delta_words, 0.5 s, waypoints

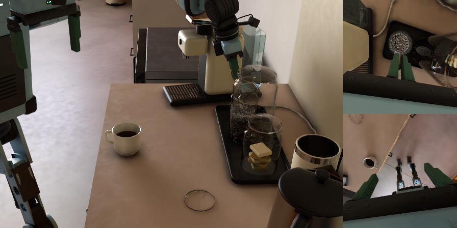R -230 341 808, 0 100 0, -68 0 -73, 110. L 197 551 1177, 27 96 4, 11 1 -99, 7. Camera 707, 1 51 86, 100 -2 0

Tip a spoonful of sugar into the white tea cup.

R right 0 L right 8 down 22 away 1 tipleft 1 close 7
